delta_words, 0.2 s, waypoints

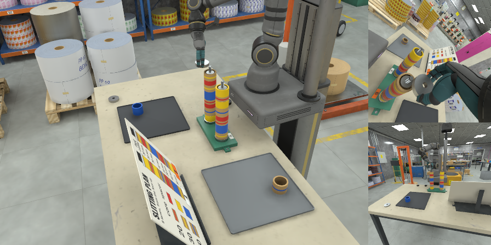R 36 562 1165, 0 100 0, -5 0 -100, 42, tips 12 10 105, 18 66 105, 3 64 105. Base. Camera 1646, -3 59 81, 100 5 0

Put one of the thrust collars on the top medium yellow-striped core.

R right 31 down 4 near 3 tipaway 0 close 15t504529494i499481496m500494499 B500500500
